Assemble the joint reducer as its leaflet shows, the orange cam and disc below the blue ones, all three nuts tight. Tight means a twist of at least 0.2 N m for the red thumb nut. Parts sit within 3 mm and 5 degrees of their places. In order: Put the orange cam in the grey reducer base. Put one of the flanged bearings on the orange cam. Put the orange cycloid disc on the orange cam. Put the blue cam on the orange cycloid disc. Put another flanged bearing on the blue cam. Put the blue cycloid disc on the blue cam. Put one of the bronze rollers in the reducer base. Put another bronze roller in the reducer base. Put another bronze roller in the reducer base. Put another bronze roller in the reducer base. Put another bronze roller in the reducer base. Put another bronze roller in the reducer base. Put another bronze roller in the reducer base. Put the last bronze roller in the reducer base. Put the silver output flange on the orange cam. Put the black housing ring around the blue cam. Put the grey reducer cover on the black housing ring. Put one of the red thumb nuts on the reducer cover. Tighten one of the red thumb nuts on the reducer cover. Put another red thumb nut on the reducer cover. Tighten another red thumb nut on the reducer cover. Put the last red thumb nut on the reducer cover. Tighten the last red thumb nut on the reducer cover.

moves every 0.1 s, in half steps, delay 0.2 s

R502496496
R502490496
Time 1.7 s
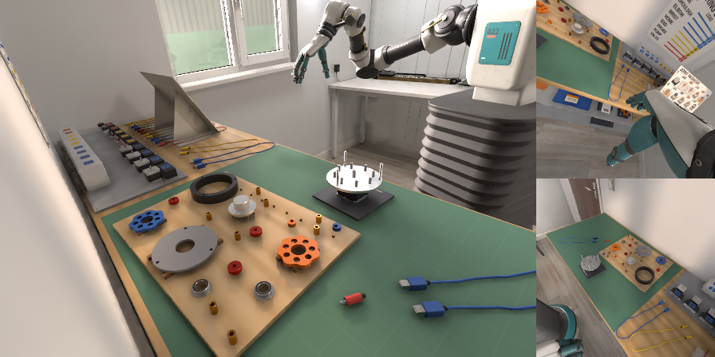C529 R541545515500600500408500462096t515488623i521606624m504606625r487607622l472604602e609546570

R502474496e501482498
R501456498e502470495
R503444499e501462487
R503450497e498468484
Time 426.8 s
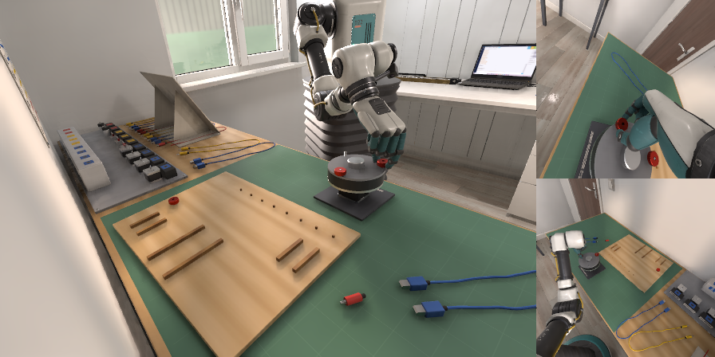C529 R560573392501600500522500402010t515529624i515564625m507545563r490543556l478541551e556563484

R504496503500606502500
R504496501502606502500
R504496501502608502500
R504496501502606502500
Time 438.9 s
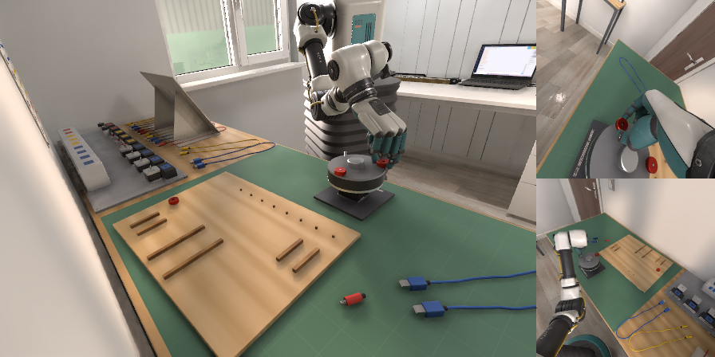C529 R560573392501600500524500403010t514529624i516564626m507544567r490540559l479539554e554564483

R504498503502614502500
R504496503502612502500
R504496501502612502500m500501498r499501499l500501499
R504496501502612502500
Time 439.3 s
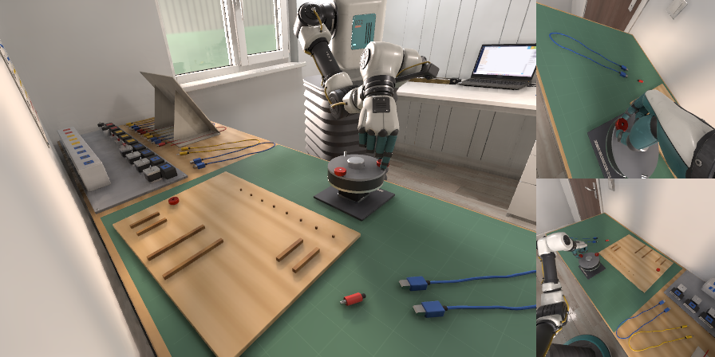C529 R560573392501600500455500410010t515529624i516563626m507544564r490541557l479540552e568560485

R504496501502610502500
R504496501502606502500i501488497r500502499l500501499
R504496501502590502500
R504496501502572500500
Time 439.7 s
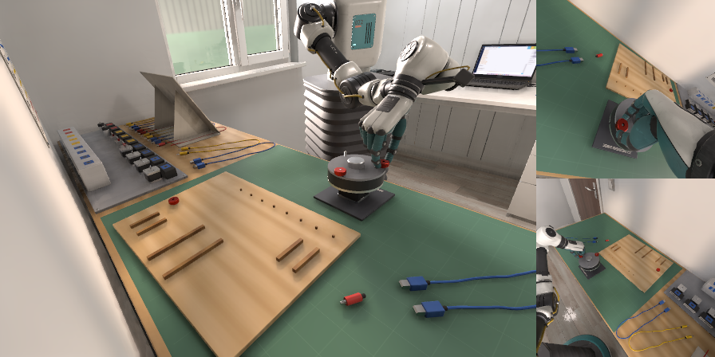C529 R560573392501600499405500468011t514528624i515563625m507545563r490542556l479541551e572546475

R502496502502562498500
R502496502502552498500
R502494502502532500500t505512497i502487496
hold
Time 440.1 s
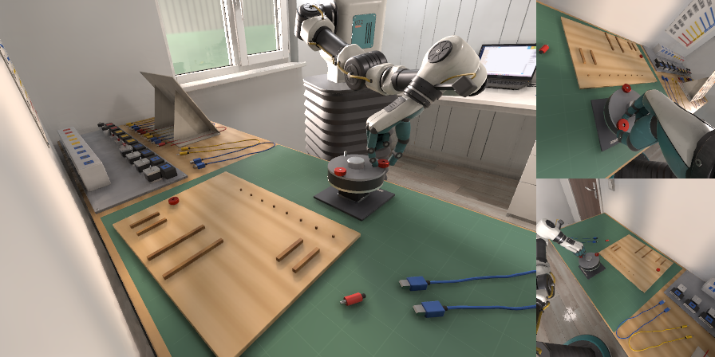C529 R560573392500600499402500518010t513529624i515563626m507545563r490543556l478542550e572530465

hold
hold
R502496502500500500500
hold
hold
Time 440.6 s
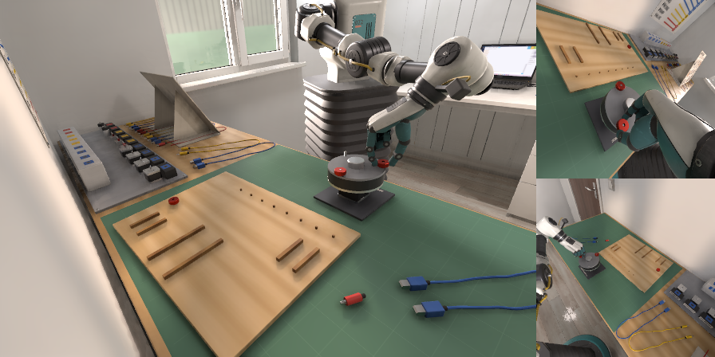C529 R560573392499600499404500527010t514529624i515563626m507545563r490543556l478542550e572527464

R502496502
Rt504509498i501491497
R502496502502494498500t501503499i500497499
R502496502502486498500t500499500i500501500
R502496502502466498500t500497500i500503500
